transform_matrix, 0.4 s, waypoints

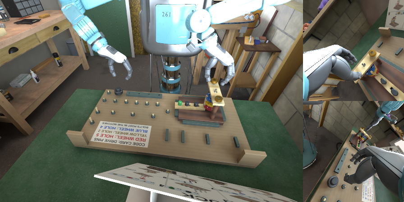R 435 -222 941, 0 0 -100, 18 98 0, 52, tips 15 13 124, 24 80 125, 7 80 125. L 482 176 971, 1 0 -100, -21 -98 0, 36, tips 15 -21 124, 23 -72 125, 7 -72 125. Base. Camera 1000 7 1306, -74 -12 -66, -14 99 -3
right matrix: -0.984 0.177 0.003 0.435 0.177 0.984 0.003 -0.222 -0.002 0.004 -1.000 0.941; gripper: 0.052; thumb: 0.015 0.013 0.124; index: 0.024 0.080 0.125; middle: 0.007 0.080 0.125
left matrix: 0.977 -0.211 0.007 0.482 -0.211 -0.977 0.003 0.176 0.006 -0.004 -1.000 0.971; gripper: 0.036; thumb: 0.015 -0.021 0.124; index: 0.023 -0.072 0.125; middle: 0.007 -0.072 0.125
base: 0.000 0.000 0.000

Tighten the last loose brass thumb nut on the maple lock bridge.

right matrix: -0.984 0.177 0.002 0.436 0.177 0.984 0.003 -0.222 -0.001 0.004 -1.000 0.940; thumb: 0.015 0.012 0.124
left matrix: 0.977 -0.212 0.006 0.484 -0.212 -0.977 0.003 0.176 0.005 -0.004 -1.000 0.971; thumb: 0.016 -0.021 0.124; index: 0.024 -0.072 0.125
base: -0.031 -0.002 0.000
